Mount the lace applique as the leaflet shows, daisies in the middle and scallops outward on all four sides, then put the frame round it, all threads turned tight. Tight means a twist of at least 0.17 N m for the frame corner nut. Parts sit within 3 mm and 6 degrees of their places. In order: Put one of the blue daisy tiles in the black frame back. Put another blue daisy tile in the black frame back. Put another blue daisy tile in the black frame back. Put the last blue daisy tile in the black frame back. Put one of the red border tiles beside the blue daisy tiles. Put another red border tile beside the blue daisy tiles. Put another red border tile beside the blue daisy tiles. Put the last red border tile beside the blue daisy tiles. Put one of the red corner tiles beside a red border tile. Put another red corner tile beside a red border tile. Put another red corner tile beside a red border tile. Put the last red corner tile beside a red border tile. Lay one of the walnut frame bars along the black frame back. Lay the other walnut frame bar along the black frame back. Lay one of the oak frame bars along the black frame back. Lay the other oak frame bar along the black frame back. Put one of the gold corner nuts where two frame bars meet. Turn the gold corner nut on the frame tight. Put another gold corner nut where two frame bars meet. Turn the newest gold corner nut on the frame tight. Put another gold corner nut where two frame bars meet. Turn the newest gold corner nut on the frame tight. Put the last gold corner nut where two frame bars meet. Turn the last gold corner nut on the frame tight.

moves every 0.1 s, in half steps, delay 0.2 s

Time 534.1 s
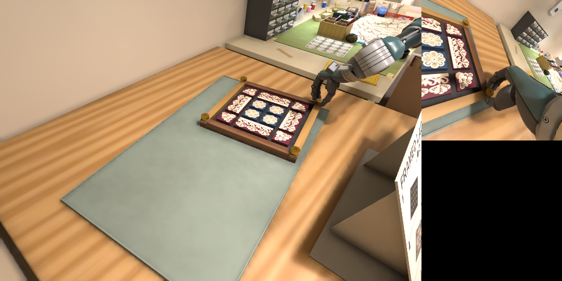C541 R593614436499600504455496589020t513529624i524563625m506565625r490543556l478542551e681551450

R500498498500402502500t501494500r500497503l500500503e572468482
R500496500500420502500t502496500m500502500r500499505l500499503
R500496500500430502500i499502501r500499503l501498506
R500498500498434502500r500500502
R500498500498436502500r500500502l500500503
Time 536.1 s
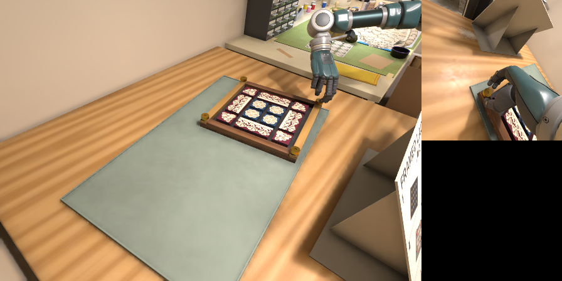C541 R593613437501600495512495401032t515524624i523570626m506570625r490540566l479539559e664550451

Rt500502500i500498500m500499500
R499510496t500505500i500494500m500495500
R499524494t500505500m500495500
R501524494t500505500i500494500m500495500e494504499
Rt500505500i500499500m500495500
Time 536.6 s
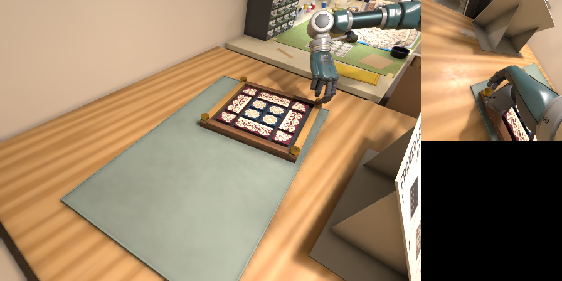C541 R593615437501600496512496401023t515528624i524566626m506567626r490540566l479539559e663551451

R500500498t500504500m500499500
Rt500501499i500497499m500498499
Rt500506498i499493498m500496498r500501499l500500499
Rt501511496i499491497m500493497r500500497l500500497
Rt501513496i499491498m500492497
Rt501510497i499493498m500494498r500500497l501501497
Rt500508498i499494499r500500497
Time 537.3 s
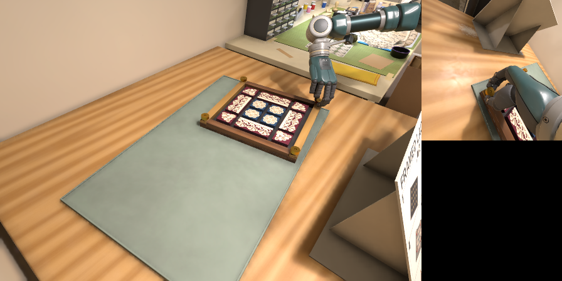C541 R593617437501600496512496401016t515532624i524563625m506564625r490540563l479539557e663551450

R500498500500504500500m500495498r500500497l501501498
R500498500500510500500r500500497l500500498
R502498498500516500500t501509497i499493498l500500498
R502498498502546500500t501511497m500494498r500501497l500500498
R502498500502584500500t502512496i498492497m500493497l500501498
